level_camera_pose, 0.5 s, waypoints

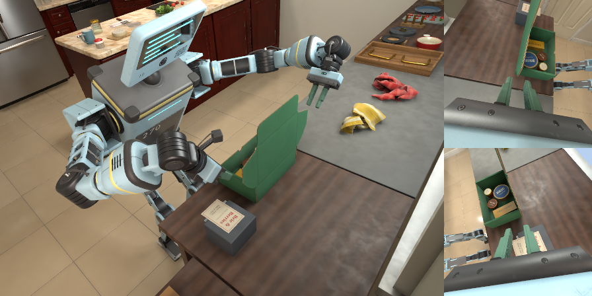R -53 571 583, 47 78 41, 63 3 -77, 24. L 278 584 921, -45 74 -50, -75 -1 66, 24. Base. Camera 803, -6 64 77, 99 10 0
R487643396547578541563503423024 L569646480455574450425499566024 B500500500

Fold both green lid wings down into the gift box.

R494646394544575550575501434024
